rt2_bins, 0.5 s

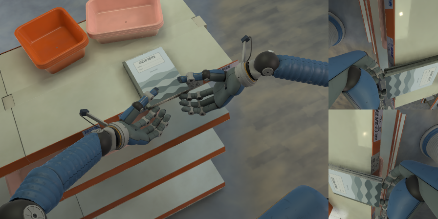R 682 -88 446, 42 91 -1, -2 -1 -100, 96, tips 26 14 198, 37 137 200, 7 136 199, -22 136 194. L 682 38 446, 42 -91 -1, 1 0 100, 96, tips 26 -14 198, 37 -137 200, 7 -136 200, -22 -136 193. Camera -4 241 1523, 51 -17 -85, -44 -89 -8

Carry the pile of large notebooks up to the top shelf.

0 147 128 130 128 128 128 81 128 127 128 128 131 127 128 130 128 128 130 128 147 127 130 128 128 128 81 128 130 128 128 125 128 129 126 128 128 126 128
